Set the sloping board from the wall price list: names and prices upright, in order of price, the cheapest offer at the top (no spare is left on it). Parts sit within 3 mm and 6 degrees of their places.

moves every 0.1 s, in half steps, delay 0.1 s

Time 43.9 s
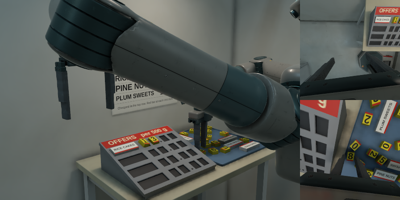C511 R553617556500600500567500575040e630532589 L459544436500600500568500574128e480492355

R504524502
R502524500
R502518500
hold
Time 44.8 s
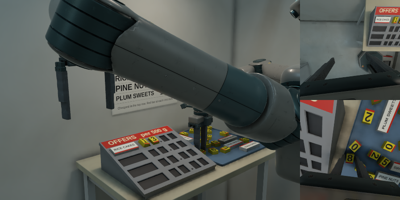C511 R554622557500600500567500574040e630534589 L459544436500600500568500574128e480492355

hold
hold
R502490500500500502494
R502474500
R502450500
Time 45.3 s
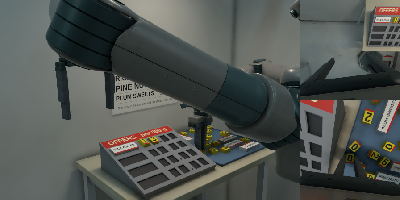C511 R554621557500600500567500574029e630534589 L459544436500600500568500574128e480492355

R500424500504502504500
R494400499509506507500e506440496
R482382498513510509500
R461378491515512513500
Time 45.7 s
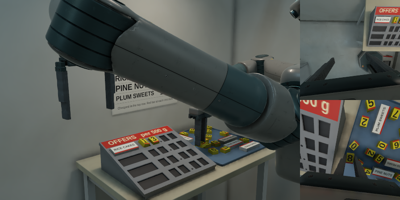C511 R553610557497600503568500573029e631529589 L459544436500600500568500574128e480492355

R436386481515512513500
R411412473515512515500
R389442467517512517500
R374472462517512517500e382476458
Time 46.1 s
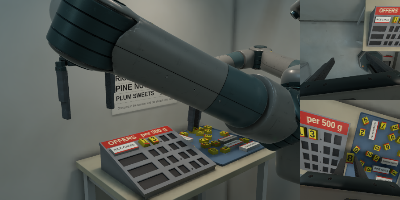C511 R540592554490599513573499568029e622517585 L459544436500600500568500574128e480493355

R366494461518512519500e376488452
R375510464515510517500e384500452
R391522473513508515500e402512458
R418530483509506513500
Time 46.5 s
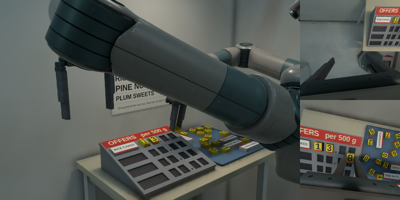C511 R520593548484596522578499563029e603516578 L458544436500600500568500574128e480493355

R449532494
R474528500
hold
hold
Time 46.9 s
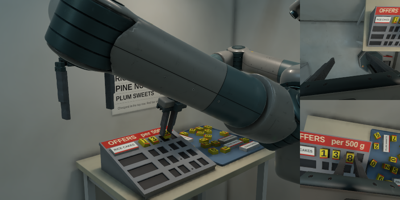C511 R514597548481595524579500562029e598519576 L459544436500600500568500574128e480492355

hold
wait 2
R502500502
R500504502
R500508502
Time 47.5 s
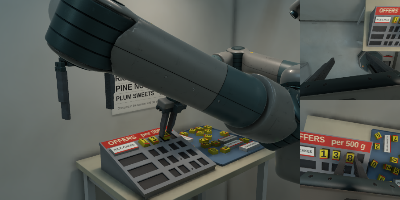C511 R513598548480595524578500562029e598519576 L459544436500600500568500574128e480493355

R500510502
R500512504
R500514504
hold
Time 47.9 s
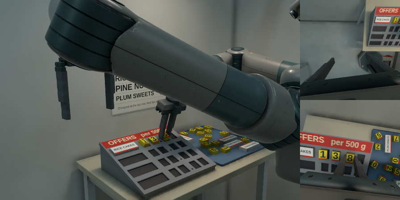C511 R513600548480595524578500562029e597520576 L459544436500600500568500574128e480493355

hold
R502502500
hold
hold
R502500500500500500510
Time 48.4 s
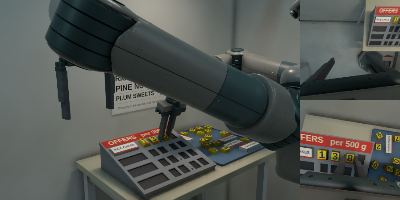C511 R513601549480595524578500562029e597521576 L459544436500600500568500574128e480493355

R502500500500500500507
hold
hold
R504494500
R508480497
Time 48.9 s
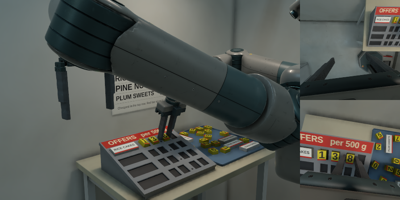C511 R513601548480595524578500562036e597521576 L459544436500600500568500574128e480493355

R514466497500496498500
R531450505503480494500
R550446520505456486500
R568456542508428477500
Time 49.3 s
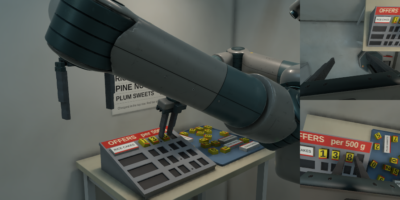C511 R515596549481595524575498566036e601517577 L459544436500600500568500574128e480493355

R581474559510406471500e585482535
R586492573509390469500e596494538
R587506579509384469500e595504536
R587514579507380469500e595514534
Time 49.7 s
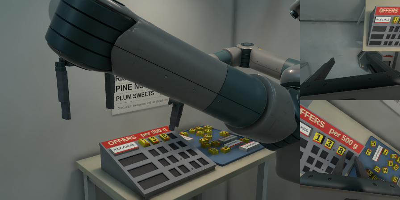C511 R527592558484597520534486593036e615515583 L459544436500600500568500573128e480493355

R585520581507378469500e591520530
R583520581506378471500e589522527
R583522583506378473500e586524523
R583524583504378476500e582524519
